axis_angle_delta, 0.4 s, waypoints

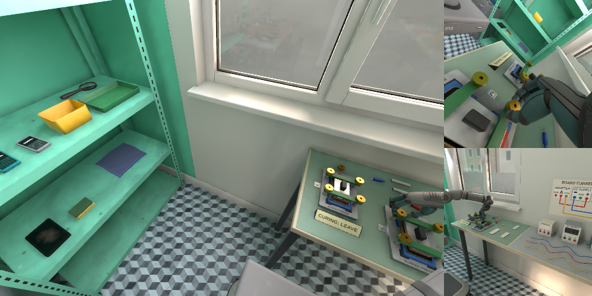R 476 -194 61, 0 0 -100, 9 100 0, 19, tips 12 22 105, 18 54 105, 3 53 105. Base. Head 26 45. Camera 12 193 593, 63 31 -71, 44 -90 0

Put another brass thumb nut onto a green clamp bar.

position: 0.1 0.1 -0.1; rotation: 0.00 0.00 -1.00 56.4; gripper: 0.4; thumb: 0.1 1.4 -0.4; index: -0.1 -0.6 -0.2; middle: 0.0 -0.5 -0.2
base: 0.0 0.0 0.0
head: -0.1 0.0
